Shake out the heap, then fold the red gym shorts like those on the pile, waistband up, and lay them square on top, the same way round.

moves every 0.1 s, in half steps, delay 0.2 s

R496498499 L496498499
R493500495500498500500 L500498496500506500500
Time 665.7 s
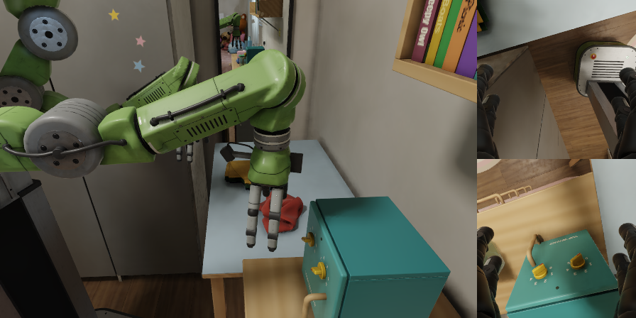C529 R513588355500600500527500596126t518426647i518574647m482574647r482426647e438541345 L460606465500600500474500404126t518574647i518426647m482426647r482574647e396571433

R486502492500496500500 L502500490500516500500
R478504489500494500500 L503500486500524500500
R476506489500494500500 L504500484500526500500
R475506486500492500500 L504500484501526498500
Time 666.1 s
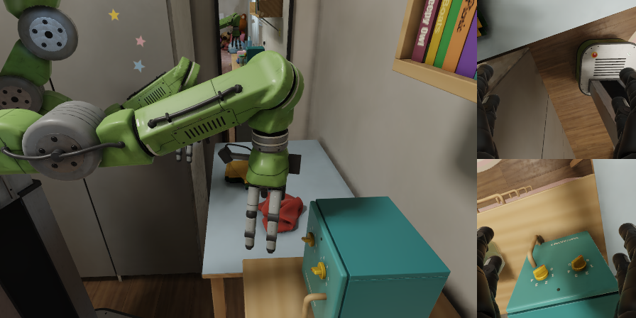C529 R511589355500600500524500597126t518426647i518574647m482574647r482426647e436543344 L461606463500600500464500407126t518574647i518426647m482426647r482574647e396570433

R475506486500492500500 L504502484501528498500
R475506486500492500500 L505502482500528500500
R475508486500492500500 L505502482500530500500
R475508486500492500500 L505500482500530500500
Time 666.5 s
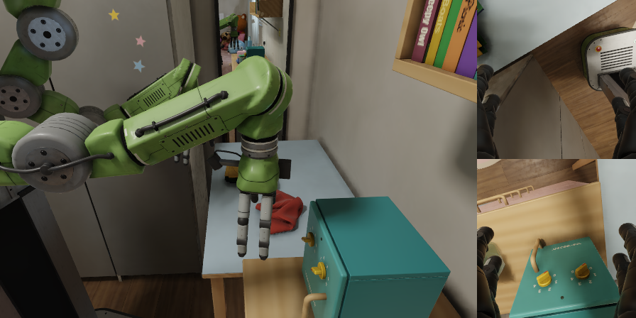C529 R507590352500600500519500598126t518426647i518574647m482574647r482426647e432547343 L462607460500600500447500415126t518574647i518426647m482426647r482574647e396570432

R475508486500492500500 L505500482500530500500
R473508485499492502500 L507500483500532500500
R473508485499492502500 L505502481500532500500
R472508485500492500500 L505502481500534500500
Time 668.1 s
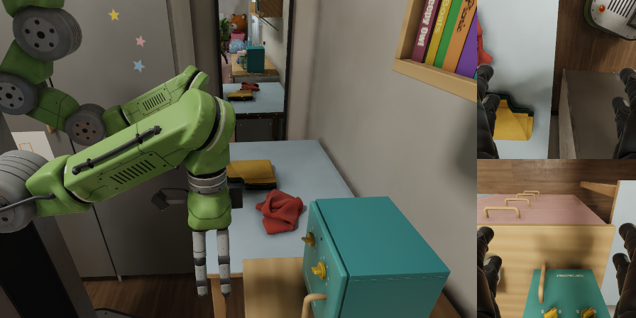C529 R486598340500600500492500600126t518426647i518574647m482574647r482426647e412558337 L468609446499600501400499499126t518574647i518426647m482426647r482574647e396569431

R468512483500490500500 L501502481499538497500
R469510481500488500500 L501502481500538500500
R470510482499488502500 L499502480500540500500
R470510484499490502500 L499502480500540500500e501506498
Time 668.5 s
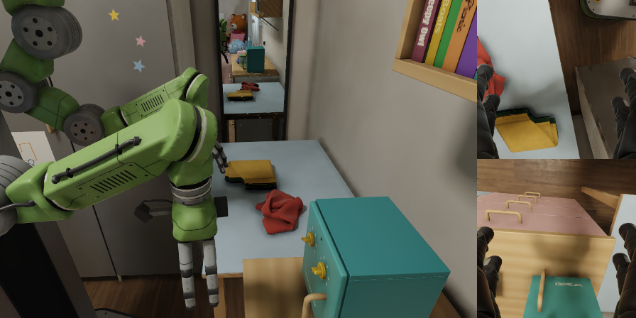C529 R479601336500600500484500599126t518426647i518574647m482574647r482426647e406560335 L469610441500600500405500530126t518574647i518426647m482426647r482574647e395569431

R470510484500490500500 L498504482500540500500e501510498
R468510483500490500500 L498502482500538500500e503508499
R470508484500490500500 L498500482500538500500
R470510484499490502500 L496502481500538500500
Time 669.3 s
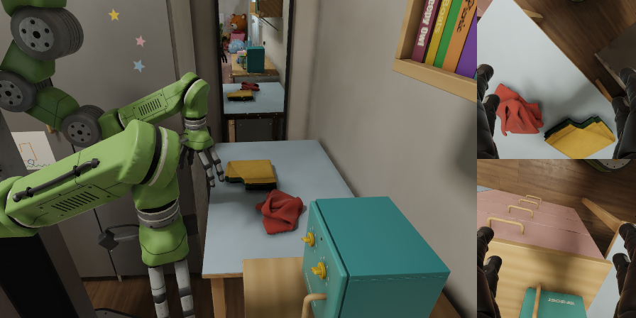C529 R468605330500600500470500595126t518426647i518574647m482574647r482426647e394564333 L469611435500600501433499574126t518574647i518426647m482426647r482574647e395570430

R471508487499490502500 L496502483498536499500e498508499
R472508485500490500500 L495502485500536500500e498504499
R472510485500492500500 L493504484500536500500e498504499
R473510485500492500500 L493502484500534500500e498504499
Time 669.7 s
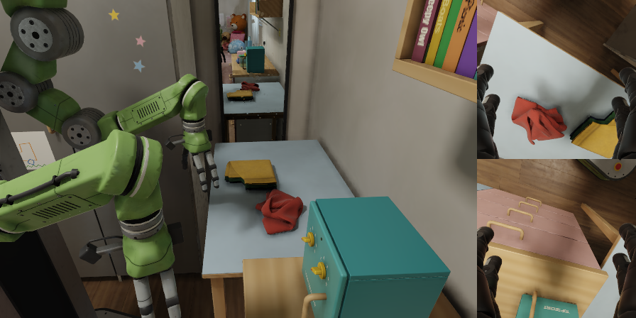C529 R463607327500600500463500593126t518426647i518574647m482574647r482426647e388564333 L468612431500600500454500589126t518574647i518426647m482426647r482574647e394571430

R475508488500492500500 L495500485500534500500e498504499
R475508488500490500500e487502499 L494502487500532500500e498508499
R475508488500490500500 L494502487500532500500
R475508488500492500500 L492502486500532500500
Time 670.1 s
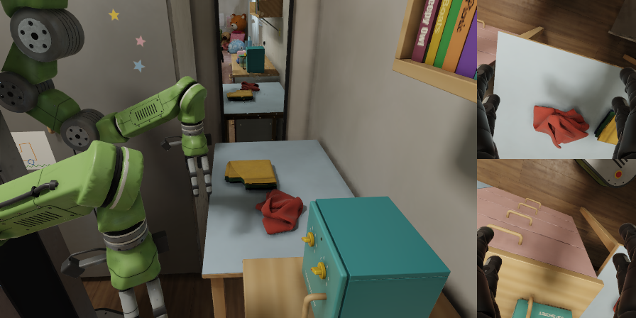C529 R458609324500600501458500591126t518426647i518574647m482574647r482426647e384566332 L468613428500600500477500597126t518574647i518426647m482426647r482574647e394573430

R475508488498492499500 L492502486500532500500
R475506486498492499500 L494502489500530500500
R477506487499492502500 L494502489500528500500
R497500501500500500500 L498500499500500500500
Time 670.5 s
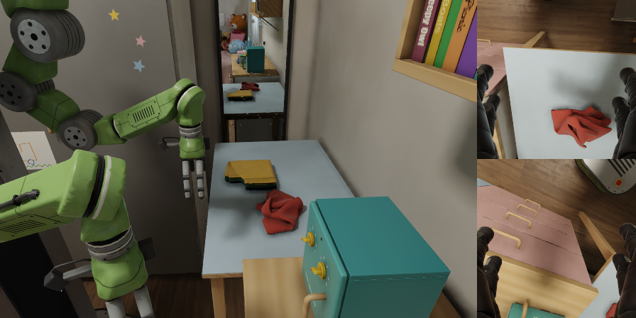C529 R454610322501600500453500588126t518426647i518574647m482574647r482426647e379567332 L467613426500600500496500600126t518574647i518426647m482426647r482574647e393572430

L500500500
hold
R498498499 L497498501
hold
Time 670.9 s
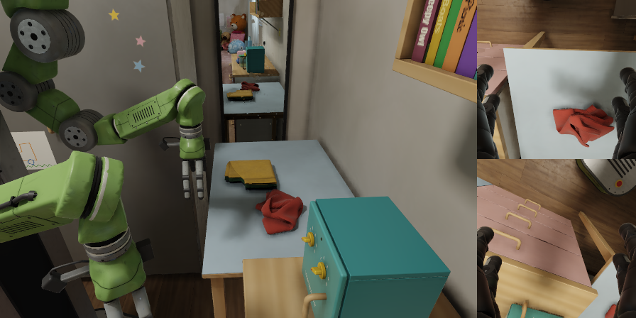C529 R454611322501600500453500588126t518426647i518574647m482574647r482426647e379567332 L467613426500600500497500600126t518574647i518426647m482426647r482574647e393572430

hold
Re500498500 Le503510499
hold
hold
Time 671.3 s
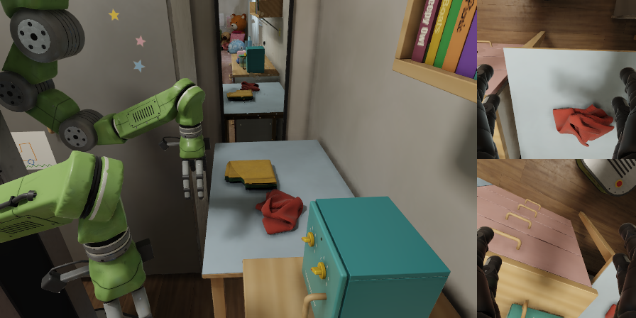C529 R454610322501600500453500588126t518426647i518574647m482574647r482426647e379567332 L467613426500600500496500600126t518574647i518426647m482426647r482574647e393573430

hold
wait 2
B501502501
B504509506
B509520514
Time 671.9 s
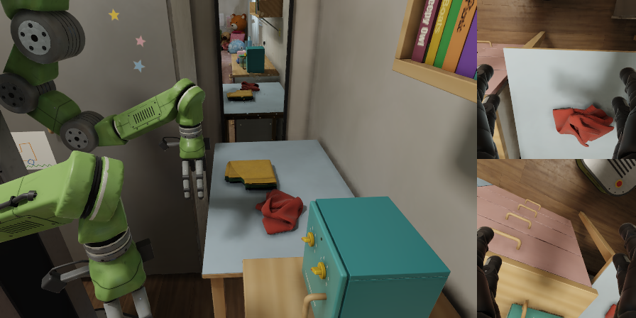C529 R454611322501600500453500588126t518426647i518574647m482574647r482426647e379566333 L467613426500600500496500600126t518574647i518426647m482426647r482574647e393574430

B514533522
B518543529
B521552535
B524558540
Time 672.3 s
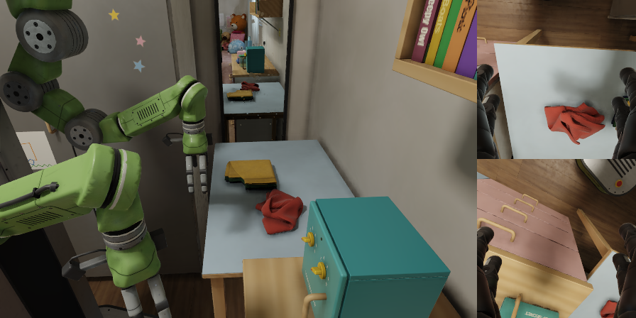C529 R462610333501600501449500586126t518426647i518574647m482574647r482426647e390566344 L470612438501600501492499600126t518574647i518426647m482426647r482574647e399574442

B525562542
B525563543
B525561542
B524558539
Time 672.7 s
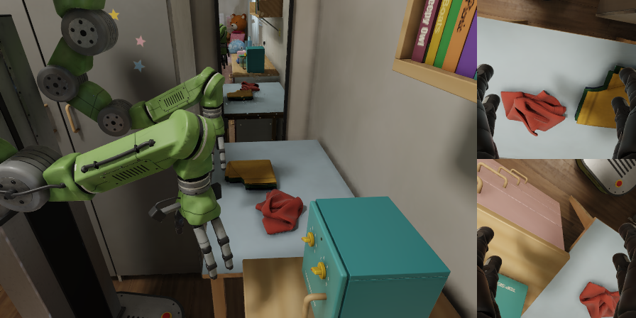C529 R484611368500600500440500580126t518426647i518574647m482574647r482426647e411566369 L481613473500600500481500598126t518574647i518426647m482426647r482574647e408574468

B521551535
B517543529
B514534523
B510523515
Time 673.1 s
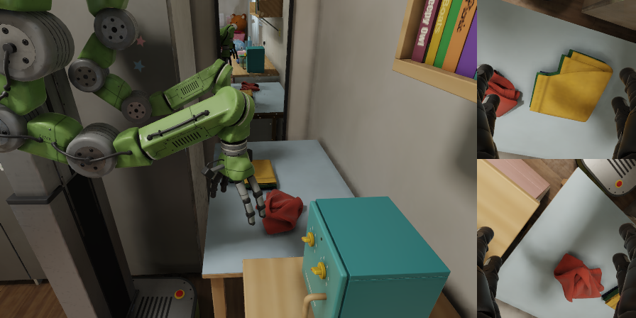C529 R500611402500600500431500573126t518426647i518574647m482574647r482426647e426566394 L485614506500600500470500595126t518574647i518426647m482426647r482574647e413574491

B505510507
hold
hold
hold
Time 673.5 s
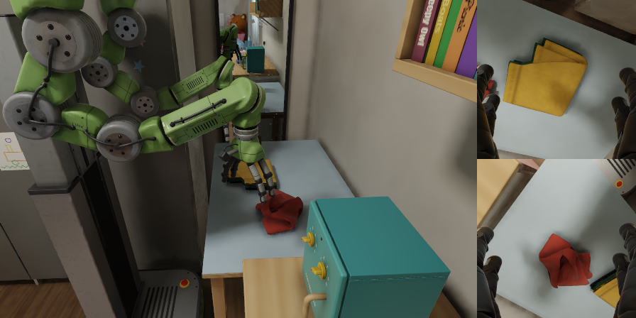C529 R504610414500600500429500570126t518426647i518574647m482574647r482426647e430566401 L486614517500600500467500594126t518574647i518426647m482426647r482574647e414573498

hold
hold
hold
hold
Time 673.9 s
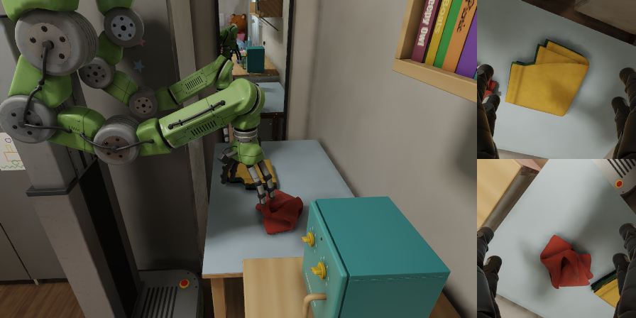C529 R504611412501600501429500570126t518426647i518574647m482574647r482426647e430566400 L486613515500600501467499594126t518574647i518426647m482426647r482574647e415574497

hold
hold
hold
E493501
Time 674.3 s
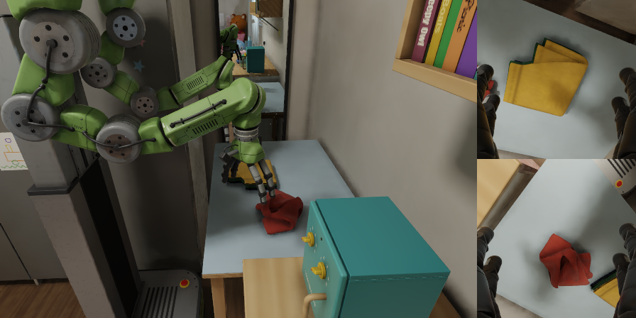C529 R504611413500600500429500570126t518426647i518574647m482574647r482426647e430566401 L486613516500600500467500594126t518574647i518426647m482426647r482574647e414574498

E471505
E439510
E409515
E394518
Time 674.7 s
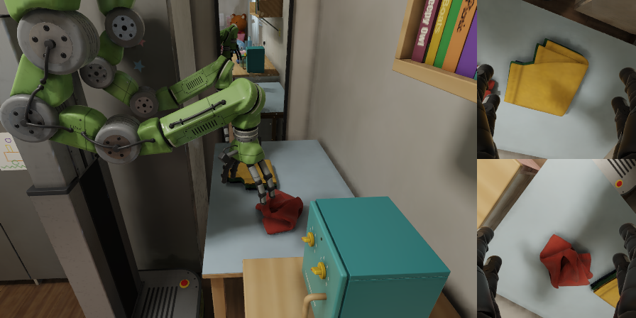C529 R504611413500600500429500570126t518426647i518574647m482574647r482426647e430566401 L486613516500600501467500594126t518574647i518426647m482426647r482574647e415574498

E401517
E429512
hold
hold
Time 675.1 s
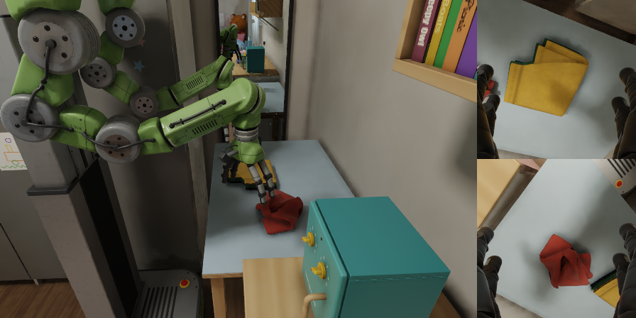C529 R504611413501600500429500570126t518426647i518574647m482574647r482426647e430566400 L486613516500600501467500594126t518574647i518426647m482426647r482574647e414574498

hold
hold
hold
hold
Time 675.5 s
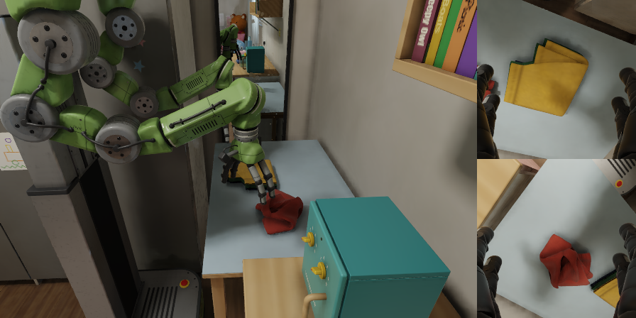C529 R504611413500600500429500570126t518426647i518574647m482574647r482426647e430566401 L486613516500600501467500594126t518574647i518426647m482426647r482574647e414574498

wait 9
L503506488500498500500t500499500i500501500m500501500r500499500
L509512479500496500500t500493500i500507500m500507500r500493500
L512516469500494500500t500488500i500512500m500512500r500488500e504506498
L514518465500492500500t500489500i500511500m500511500r500489500e504504498
L515520460500490500500t500491500i500511500m500511500r500489500
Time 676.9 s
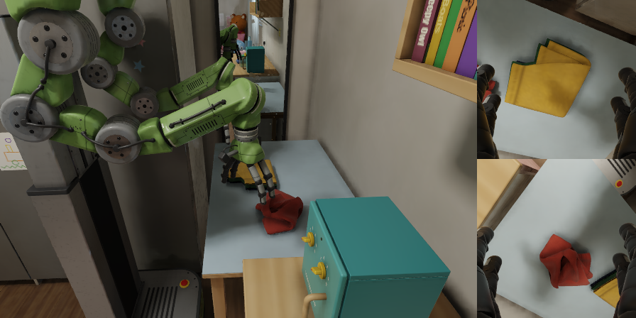C529 R504611413500600500429500570126t518426647i518574647m482574647r482426647e430566401 L487615514500600501465499594123t518569647i518431647m482431647r482569647e415575497

L517522458498490498500t500494500i500511500m500511500r500489500
L518526454498490498500t500495500i500511500m500511500r500489500
L520528452500490498500t500495500i500511500m500511500r500489500
L522528448500490500500t500493500i500511500m500511500r500489500
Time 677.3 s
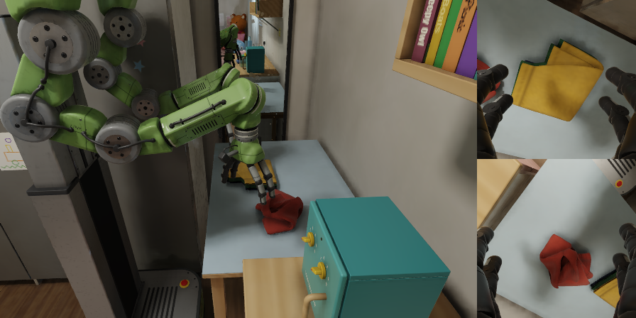C529 R504611413501600500429500570126t518426647i518574647m482574647r482426647e430566400 L491620505500600500459500591096t518557647i518445647m482445647r482555647e417578497

L523530446498488500500t500492500i500511500m500511500r500489500
L523530446498488498500t500492500i500512500m500512500r500488500
L523532444498488498500t500492500i500512500m500512500r500488500
L525530445498488498500t500491500i500512500m500512500r500488500
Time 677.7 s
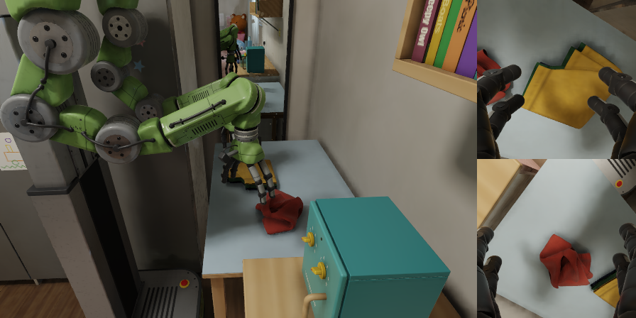C529 R504611413501600500429500570126t518426647i518574647m482574647r482426647e430566400 L496626495499600501452499587075t518549647i518458647m482458647r482542647e421581496

L525530445498486500500t500491500i500505500m500505500r500495500
L523530444498486500500t500489500i500505500m500505500r500495500
L523532446500488498500t500489500
L520530448500490498500t500492498i500515496m500515496r500485496
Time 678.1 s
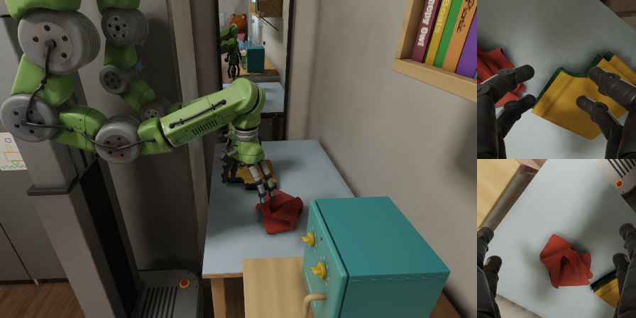C529 R504611413501600500429500570126t518426647i518574647m482574647r482426647e430566400 L501633483499600500444499583053t518538647i518469647m482469647r482531647e427584494

L520528450498490498500t500498500i500501500m500501500r500499500
L520524454498490498500t500498500
L517524458498490498500
L517522462498490500500
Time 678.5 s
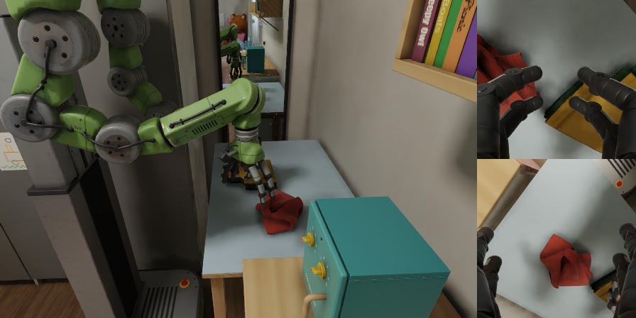C529 R504611413501600500429500570126t518426647i518574647m482574647r482426647e430566400 L506639473500600501437499578037t518529646i518477646m482477646r482523646e433586491

L514520463498492500500i500499500m500499500r500501500
L514516469498494498500
L509514473498494498500
L506508485
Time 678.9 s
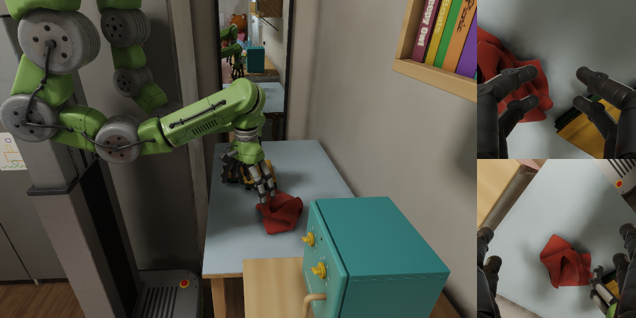C529 R504611413501600500429500570126t518426647i518574647m482574647r482426647e430566400 L510644464499600500433499574039t518528647i518472647m482472647r482528647e437586488

hold
hold
hold
hold
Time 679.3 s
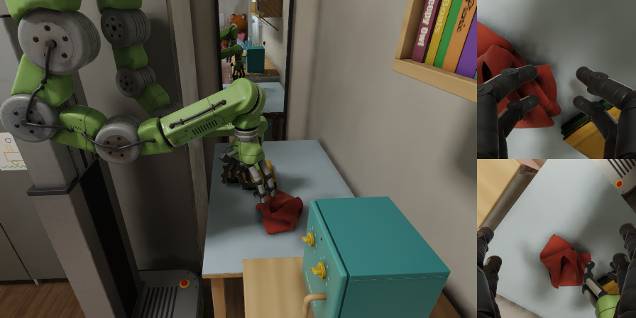C529 R504611413500600500429500570126t518426647i518574647m482574647r482426647e430566400 L511645462500600500431500572039t518528647i518472647m482472647r482528647e438586487

hold
L498498502
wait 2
L498498502
hold
L498498502500502500500t500497500i500503500m500503500r500497500
L498498500500508500500t500496500i500506499m500506499r500494499
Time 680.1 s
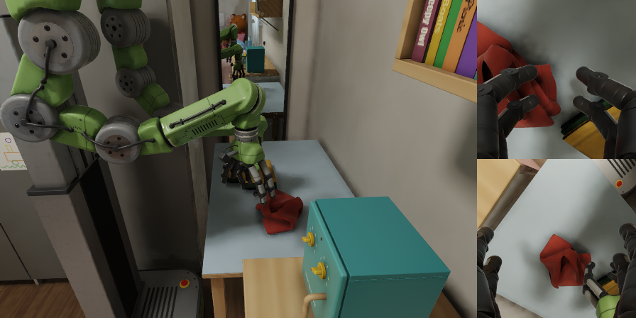C529 R504611413500600500429500570126t518426647i518574647m482574647r482426647e430566400 L511645462500600500431500572039t518528647i518472647m482472647r482528647e438586487

L500500502500518500500t500489497i500516495m500516495r500484495
L502500502500524500500t500497499i500504499m500504499r500496499
L502500502500528500500t500502501i500497501m500497501r500503501
L502502502500530500500
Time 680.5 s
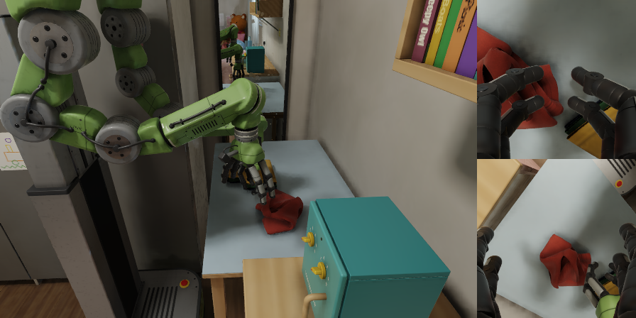C529 R504611413500600500429500570126t518426647i518574647m482574647r482426647e430566400 L511645462500600500439500579021t518520645i518483644m482483644r482517644e438586487

L502504502502532500500t500503501
L503504504502534500500
L503504504500536500500
L502508504500536500500
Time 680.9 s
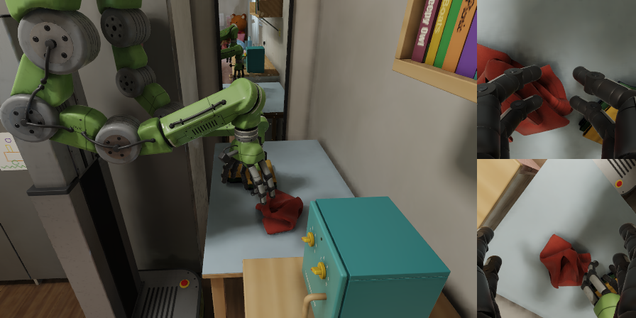C529 R504611413500600500429500570126t518426647i518574647m482574647r482426647e430566400 L512646463500600500458499591032t518524647i518476646m482476646r482524646e439585487

L502510504500538500500
L502510502500538500500
L504510502500540500500
L503512504500540500500
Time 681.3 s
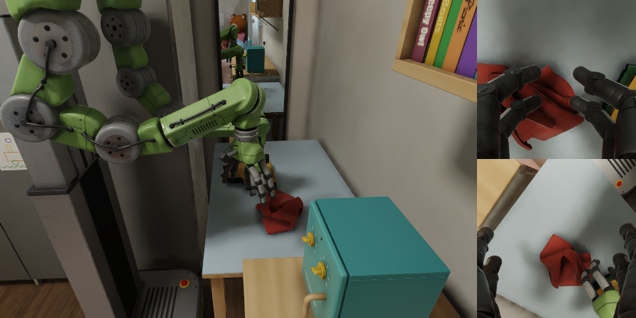C529 R504611413500600500429500570126t518426647i518574647m482574647r482426647e430566400 L513648463499600500484500599032t518525647i518476646m482476646r482524646e440585487

L503512504500538500500
L503514504500538498500
L502516502500536498500
L502516502500534500500
